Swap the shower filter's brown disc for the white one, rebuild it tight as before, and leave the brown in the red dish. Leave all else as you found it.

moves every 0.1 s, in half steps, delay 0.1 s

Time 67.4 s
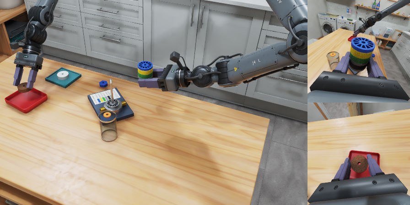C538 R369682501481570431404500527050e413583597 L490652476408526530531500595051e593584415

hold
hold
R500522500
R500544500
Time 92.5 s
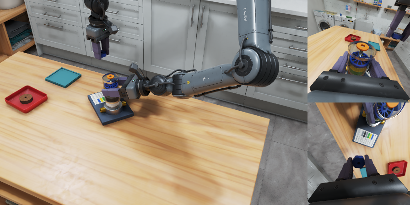C538 R448657521500600500445500417036e406557573 L456671487408526531532500595061e566608426

L500510500
L500508500
L500504500
hold
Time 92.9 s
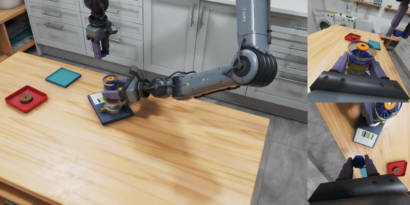C538 R448657521500600500445500417036e406557573 L456673487408526531532500595061e566609427

hold
R507500478500490500500 L500508497
R516498455500478500500e509494447 L500516500
R521496441500472500500e517494430 L501518498
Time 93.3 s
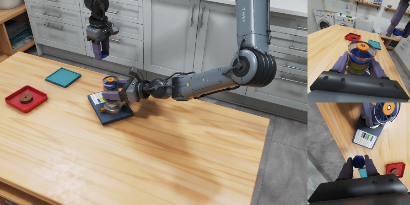C538 R449657518500600500449500414036e406557571 L456674487408526531532500595061e565610427

R522496437500468500500e519496430 L500516500
R523498435500466500500e520494433 L500510500
R521498434500466500500e524494433 L500502500
R521496434500466500500
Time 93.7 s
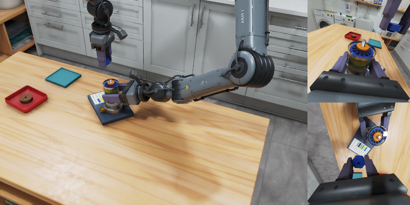C538 R454657504500600500472500404036e410556556 L456677487408526531532500595061e565611429

R521496434498466499500
R521498438498468499500
R520498443500470500500
R515506459500480500500
